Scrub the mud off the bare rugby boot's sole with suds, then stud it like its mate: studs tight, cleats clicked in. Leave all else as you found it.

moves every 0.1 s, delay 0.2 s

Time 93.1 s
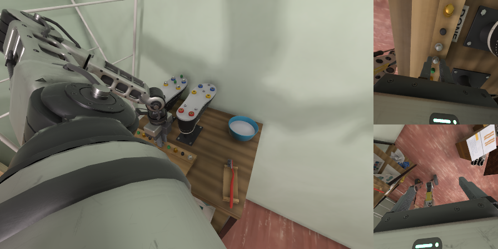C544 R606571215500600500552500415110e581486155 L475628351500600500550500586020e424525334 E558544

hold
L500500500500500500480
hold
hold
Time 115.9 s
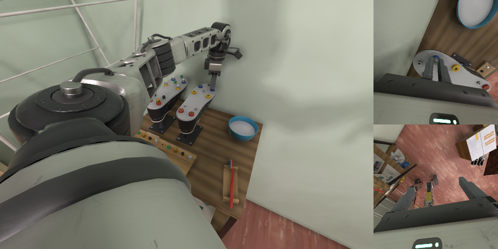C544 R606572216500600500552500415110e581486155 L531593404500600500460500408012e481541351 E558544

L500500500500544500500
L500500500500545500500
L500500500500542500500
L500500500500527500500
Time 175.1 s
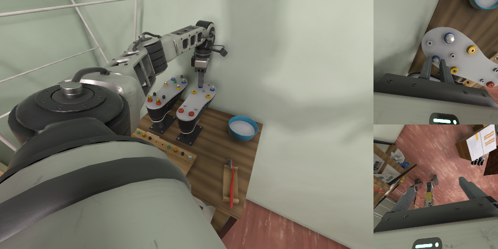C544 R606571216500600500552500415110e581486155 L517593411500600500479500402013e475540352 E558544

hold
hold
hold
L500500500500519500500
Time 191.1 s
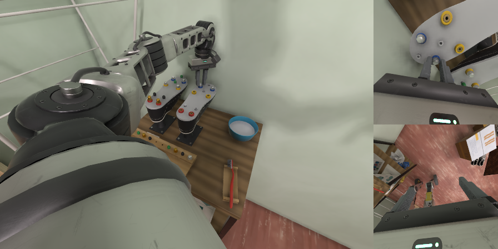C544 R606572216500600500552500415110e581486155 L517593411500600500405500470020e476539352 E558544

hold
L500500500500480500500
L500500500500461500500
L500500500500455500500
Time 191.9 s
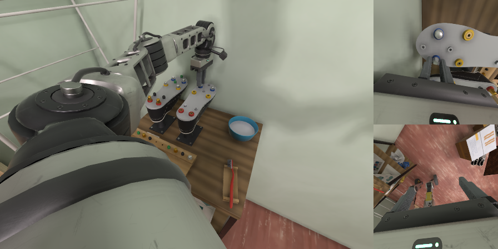C544 R606572216500600500552500415110e581486155 L517593411500600500456500410020e476540352 E558544

L500500500500490500500
hold
L500499500500500500480
hold
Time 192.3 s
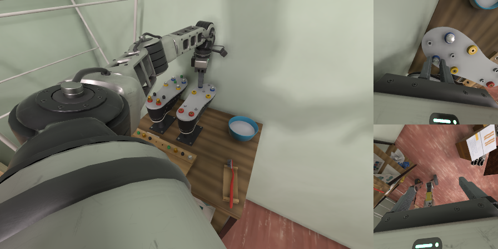C544 R606572216500600500552500415110e581486155 L517593411500600500479500402020e476540352 E558544

hold
hold
hold
hold
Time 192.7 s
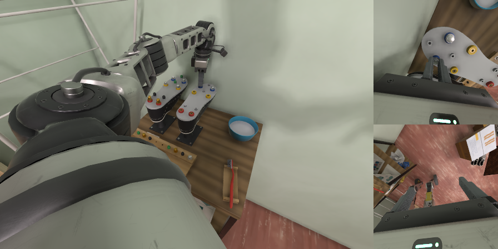C544 R606572216500600500552500415110e581486155 L517593411500600500479500402012e476540352 E558544

L500500500500519500500
L500500500500538500500
L500500500500544500500
L500500500500545500500
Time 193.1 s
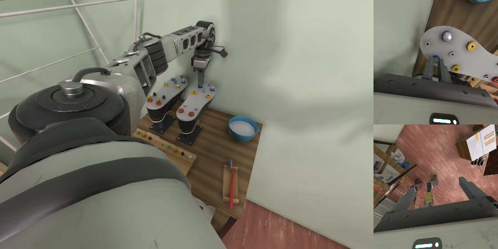C544 R606572216500600500552500415110e581486155 L517593411500600500445500416012e476540352 E558544

L500500500500545500500
L500500500500542500500
L500500500500527500500
L500500500500511500510
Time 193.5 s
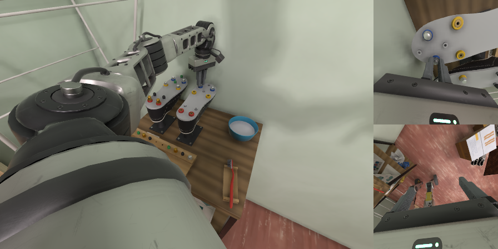C544 R606572216500600500552500415110e581486155 L517593411500600500408500460012e476540352 E558544

L500500500500503500508
L500500500500501500500
hold
hold
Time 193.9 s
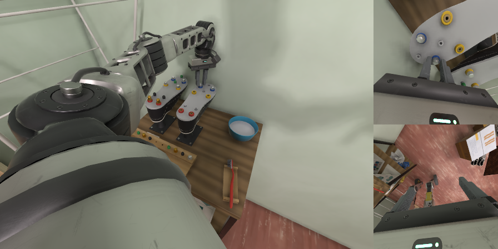C544 R606572216500600500552500415110e581486155 L517593411500600500405500470020e476540352 E558544

hold
L500500500500480500500
L500500500500461500500
L500500500500455500500
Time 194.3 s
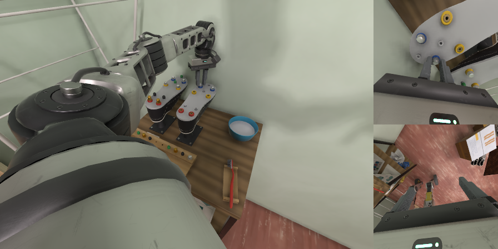C544 R606572216500600500552500415110e581486155 L517593411500600500409500459020e475540352 E558544

L500500500500455500500
L500500500500454500500
L500500500500457500500
L500500500500473500500
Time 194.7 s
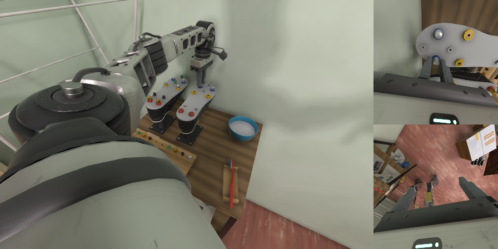C544 R606572216500600500552500415110e581486155 L517593411500600500456500410020e476540352 E558544

hold
hold
L500500500500500500480
hold
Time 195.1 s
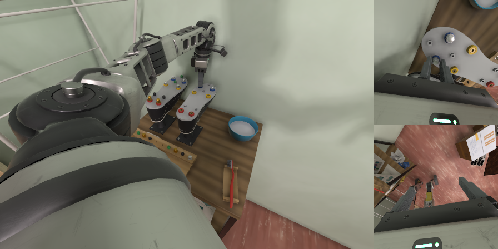C544 R606572216500600500552500415110e581486155 L517593411500600500479500402020e476540352 E558544

hold
hold
hold
hold
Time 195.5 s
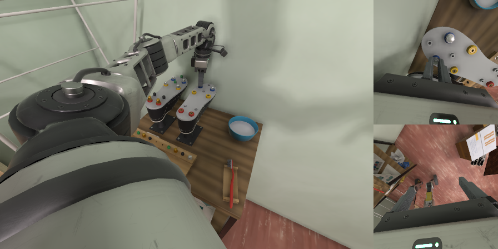C544 R606572216500600500552500415110e581486155 L517593411500600500479500402012e476540352 E558544

L500500500500519500500
L500500500500538500500
L500500500500544500500
L500500500500544500500
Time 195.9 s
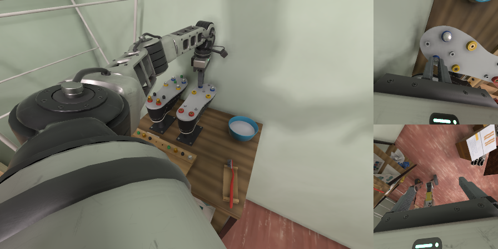C544 R606572216500600500552500415110e581486155 L517593411500600500445500416012e476540352 E558544

L500500500500545500500
L500500500500542500500
L500500500500527500500
L500500500500512500510
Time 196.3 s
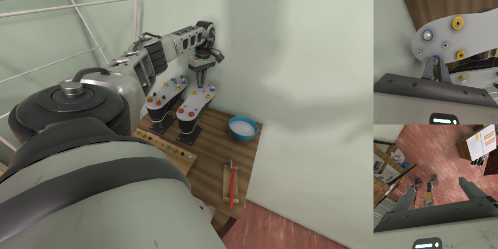C544 R606572216500600500552500415110e581486155 L517593411500600500407500464012e475540352 E558544

L500500500500504500508
hold
hold
hold
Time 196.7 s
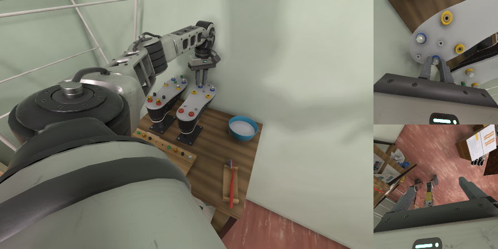C544 R606572216500600500552500415110e581486155 L517593411500600500405500470020e475540352 E558544

hold
L500500500500480500500
L500500500500461500500
L500500500500455500500
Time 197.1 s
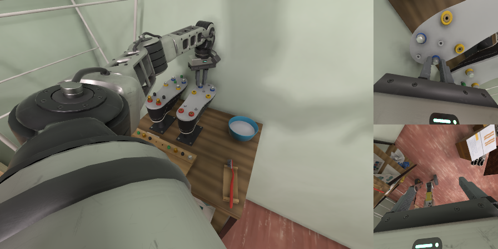C544 R606572216500600500552500415110e581486155 L517593411500600500409500459020e475540352 E558544

L500500500500454500500
L500500500500454500500
L500500500500457500500
L500500500500474500500
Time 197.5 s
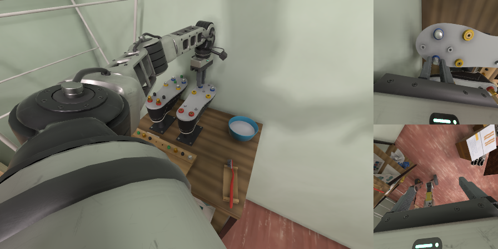C544 R606572216500600500552500415110e581486155 L517593411500600500464500407020e476540352 E558544

L500500500500491500500
hold
L500500500500500500480
hold
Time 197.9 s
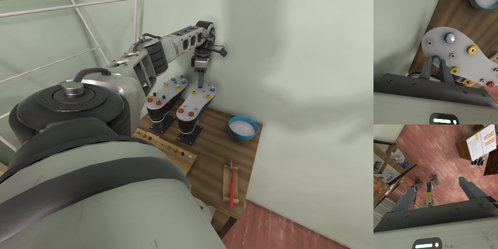C544 R606572216500600500552500415110e581486155 L517593411500600500479500402020e476540352 E558544

hold
hold
hold
hold
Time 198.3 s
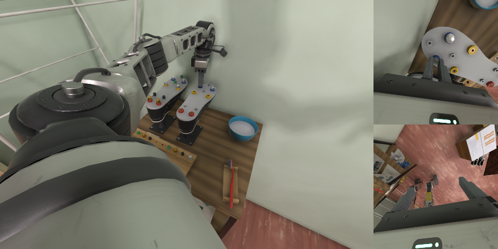C544 R606572216500600500552500415110e581486155 L517593411500600500479500402012e476540352 E558544

L500500500500519500500
L500500500500538500500
L500500500500544500500
L500500500500544500500
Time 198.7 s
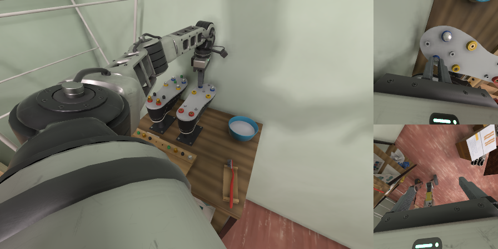C544 R606572216500600500552500415110e581486155 L517593411500600500452500412012e476540352 E558544

L500500500500545500500
L500500500500542500500
L500500500500527500500
L500500500500512500510
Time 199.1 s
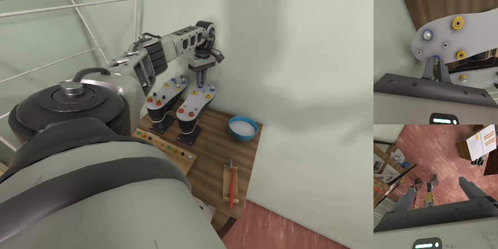C544 R606572216500600500552500415110e581486155 L517593411500600500408500460012e476540352 E558544

L500500500500504500508
hold
hold
hold
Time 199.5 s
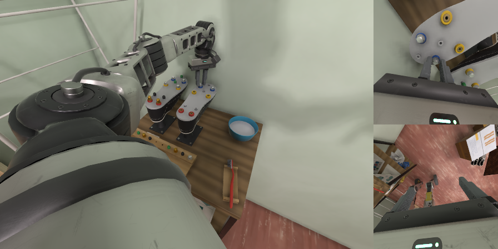C544 R606572216500600500552500415110e581486155 L517593411500600500405500470020e475540352 E558544

hold
L500500500500480500500
L500500500500461500500
L500500500500455500500
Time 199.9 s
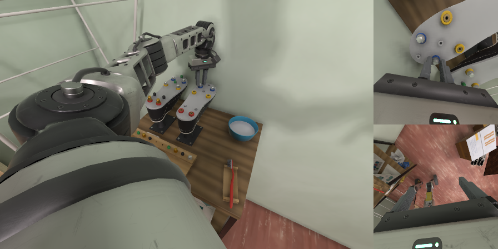C544 R606572216500600500552500415110e581486155 L517593411500600500413500451020e476540352 E558544

L500500500500454500500
L500500500500454500500
L500500500500457500500
L500500500500473500500
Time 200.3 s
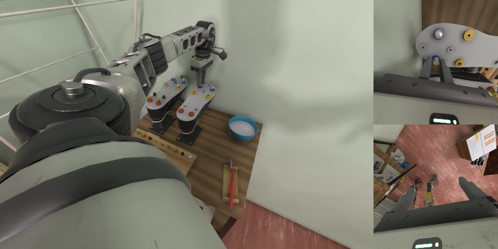C544 R606572216500600500552500415110e581486155 L517593411500600500456500410020e476540352 E558544

hold
hold
L500500500500500500480
hold
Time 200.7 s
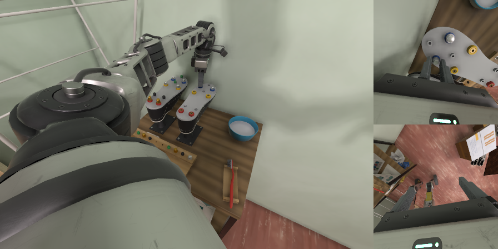C544 R606572216500600500552500415110e581486155 L517593411500600500479500402020e476540352 E558544

hold
hold
hold
hold
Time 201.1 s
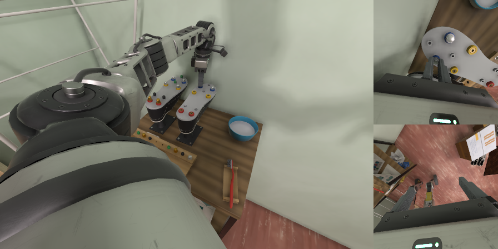C544 R606572216500600500552500415110e581486155 L517593411500600500479500402012e476540352 E558544

L500500500500519499500
L500500500500538500500
L500500500500544500500
L500500500500544500500
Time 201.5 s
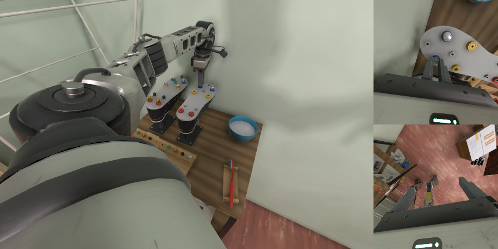C544 R606572216500600500552500415110e581486155 L517593411500600500445500416012e476540352 E558544

L500500500500545500500
L500500500500542500500
L500500500500527500500
L500500500500512500510
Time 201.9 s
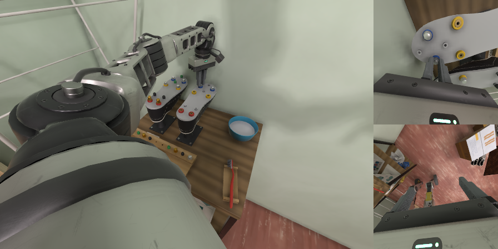C544 R606572216500600500552500415110e581486155 L517593411500600500407500464012e476540352 E558544

L500500500500504500508
hold
hold
hold
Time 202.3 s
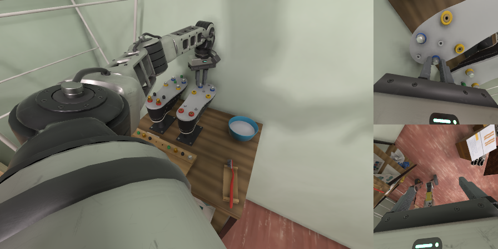C544 R606572216500600500552500415110e581486155 L517593411500600500405500470020e476540352 E558544

hold
L500500500500480500500
L500500500500461500500
L500500500500455500500e500497501
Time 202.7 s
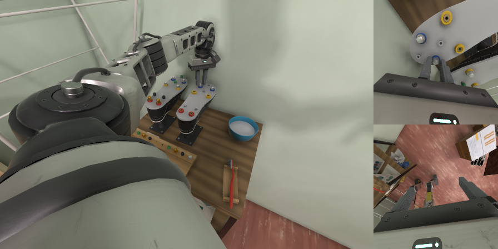C544 R606572216500600500552500415110e581486155 L517593411500600500413500451020e476540352 E558544

L500500500500454500500
L500499500500454500500
L500500500500457500500
L500501500500473500500
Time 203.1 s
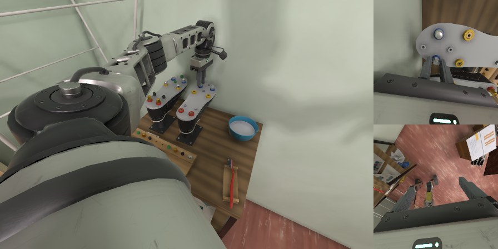C544 R606571216500600500552500415110e581486155 L517592411500600500464500407020e475539352 E558544

hold
hold
L500500500500500500480
hold
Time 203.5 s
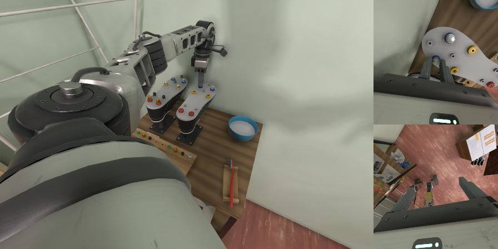C544 R606571216500600500552500415110e581486155 L517593411500600500479500402020e475539352 E558544

hold
hold
hold
hold
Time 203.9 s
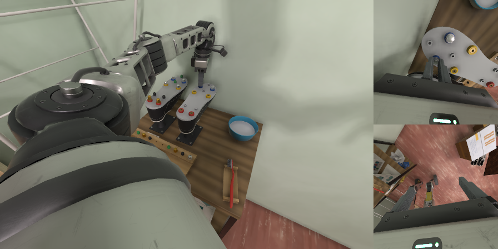C544 R606571216500600500552500415110e581486155 L517593411500600500479500402012e475539352 E558544

L500500500500524500500
L500500500500547500500
L500500500500554500500
L500500500500553500500
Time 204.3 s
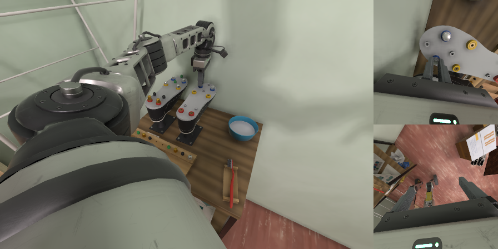C544 R606571216500600500552500415110e581486155 L517593411500600500447500415012e475539352 E558544

L500500500500542500500
L500500500500528500510
L500500500500514500508
hold
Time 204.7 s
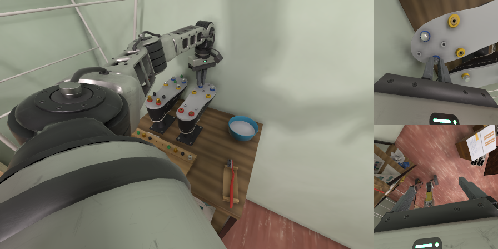C544 R606571216500600500552500415110e581486155 L517593411500600500406500465022e475539352 E558544

hold
hold
hold
L500500500500481500500
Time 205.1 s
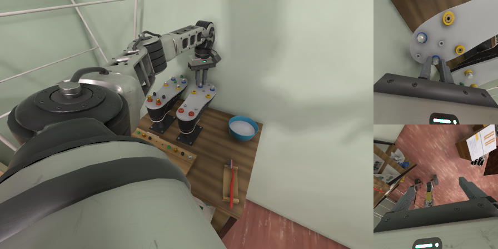C544 R606571216500600500552500415110e581486155 L517593411500600500406500466020e475539352 E558544

L500500500500461500500
L500500500500455500500
L500500500500454500500
L500500500499454500500
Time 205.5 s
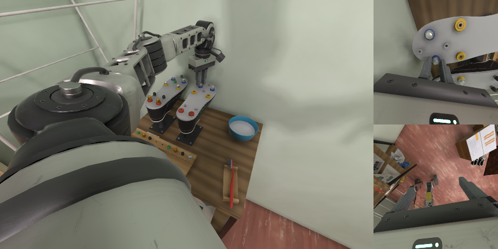C544 R606571216500600500552500415110e581486155 L517593411500600500431500428020e475539352 E558544

L500500500499458500500
L500500500500474500500
L500500500500490500500
hold
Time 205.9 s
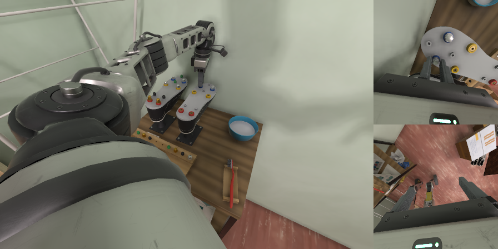C544 R606571216500600500552500415110e581486155 L517593411500600500482500402020e476540352 E558544

L500500500500500500480
hold
hold
hold
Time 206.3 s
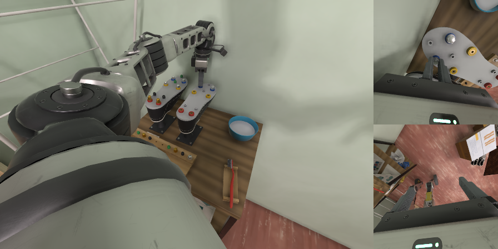C544 R606571216500600500552500415110e581486155 L517593411500600500483500402012e476540352 E558544

hold
hold
L500500500500520500500
L500500500500539500500
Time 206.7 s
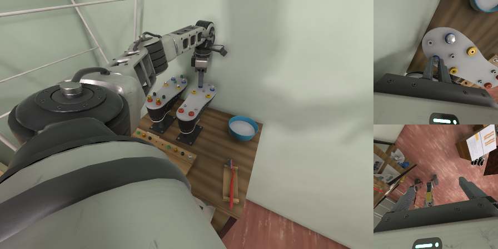C544 R606571216500600500552500415110e581486155 L517593411500600500483500402012e476540352 E558544

L500500500500546500500
L500500500500543500500
L500500500500527500500
L500500500500511500500
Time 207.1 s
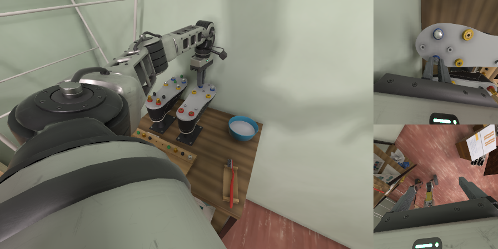C544 R606571216500600500552500415110e581486155 L517593411500600500426500433013e476539352 E558544

hold
hold
L500500500500501500510
L501500500500501500507
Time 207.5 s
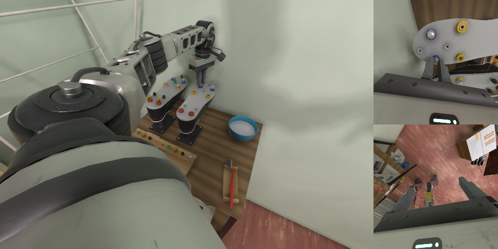C544 R606571216500600500552500415110e581486155 L517593411500600500423500436013e476539352 E558544

L500500500500500500500
hold
hold
hold
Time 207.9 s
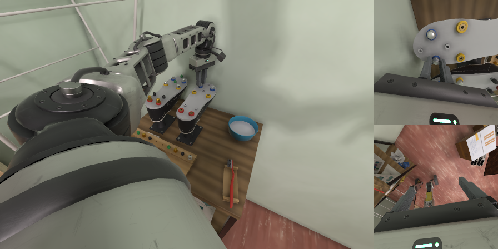C544 R606571216500600500552500415110e581486155 L517593411500600500423500436020e476539352 E558544

L500500500500481500500
L500500500500461500500
L500500500500455500500
L500500500500455500500
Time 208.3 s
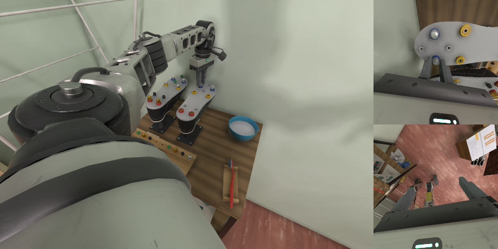C544 R606571216500600500552500415110e581486155 L517593411500600500444500417020e476539352 E558544

L500500500500454500500
L500500500500457500500
L500500500500473500500
hold
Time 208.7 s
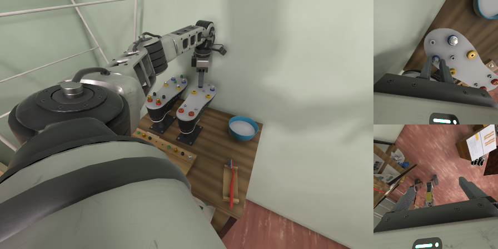C544 R606571216500600500552500415110e581486155 L517592411500600500513500401020e476540352 E558544

hold
L500500500500500500480
hold
hold
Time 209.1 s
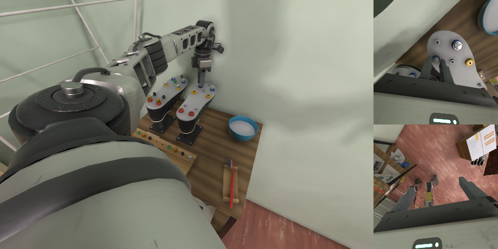C544 R606571216500600500552500415110e581486155 L517592411500600500517500401013e476540352 E558544

hold
hold
hold
L500500500500522500500
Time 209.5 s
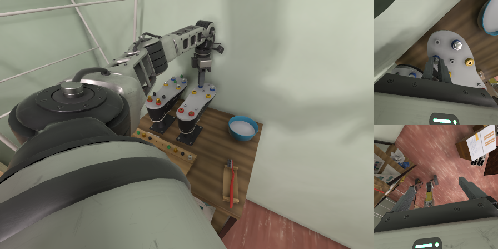C544 R606571216500600500552500415110e581486155 L517592411500600500517500402013e476540352 E558544

L500500500500540500500
L500500500500529500500
L500500500500511500500
hold
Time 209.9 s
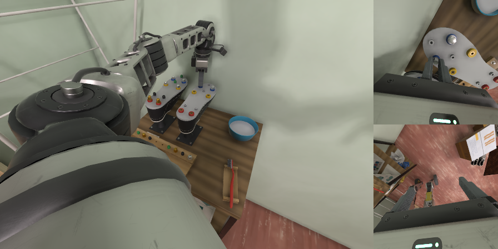C544 R606571216500600500552500415110e581486155 L517592411500600500480500402014e476540352 E558544

hold
L500500500500500500510
L500500500500500500506
hold
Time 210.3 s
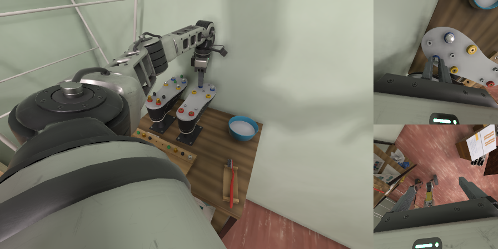C544 R606571216500600500552500415110e581486155 L517592411500600500478500402021e476540352 E558544

hold
L500499500
L500494500
L500487499
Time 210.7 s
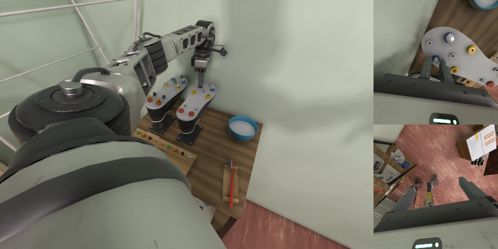C544 R606571216500600500552500415110e581486155 L517592411500600500478500402020e476540352 E558544

L499478493500501500500
L498472485500503500500
L495480472500504500500
L493491461500504500500
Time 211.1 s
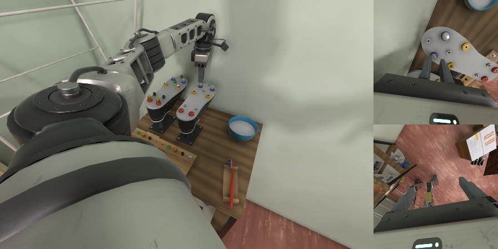C544 R606571216500600500552500415110e581486155 L517582406500600500476500403020e471537352 E558544

L491498454500503500500
L491500449499504500500
L491501447499504500500
L491502447499504500500
